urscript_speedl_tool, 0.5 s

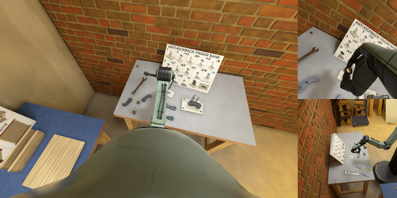R 87 671 552, -8 100 6, 39 -2 92, 9, tips 22 36 128, 24 74 130, 8 54 76, -13 52 68. Base. Camera 1709, 0 85 53, 100 0 0

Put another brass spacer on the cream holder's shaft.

speedl(in_tool([0.000, 0.000, 0.000, 0.00, 0.00, 0.00]), a=5)
rq_move(255)
set_thumb([0.000, 0.000, 0.000])
set_index([0.000, 0.000, 0.000])
set_middle([0.000, 0.000, 0.000])
set_ring([0.000, 0.000, 0.000])
set_base([-0.093, 0.000, 0.000])
